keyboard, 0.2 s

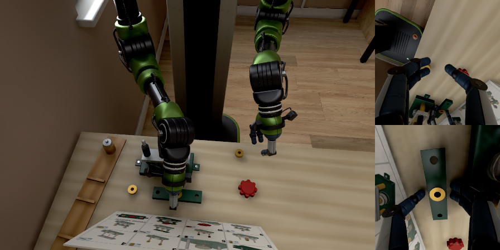R -49 775 314, 0 100 -1, 11 1 99, 48, tips 0 -33 146, 12 32 147, -12 32 147. L 212 704 439, 0 100 0, 28 0 -96, 28, tips 0 23 145, 12 -22 146, -12 -22 147. Base. Camera 1542, -2 80 59, 100 2 0

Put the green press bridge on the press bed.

R> f2 x10 thumb 0 3 0 index 0 -2 0 middle 0 -3 0
